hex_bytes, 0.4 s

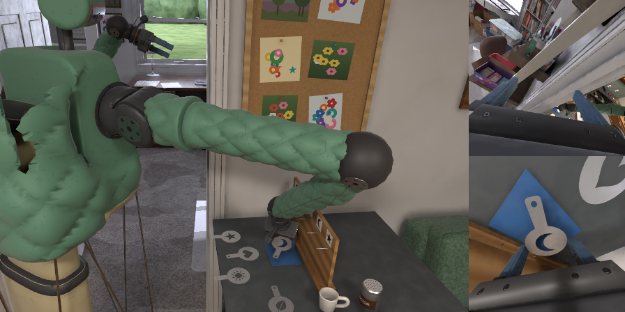R 208 806 1074, 16 91 37, -92 0 40, 77. L -262 174 1459, 90 42 13, 29 -37 -88, 110. Camera 1663, 1 40 92, 100 -3 0

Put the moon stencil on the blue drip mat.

8508048B07F08317D65A48008007FF800800800000
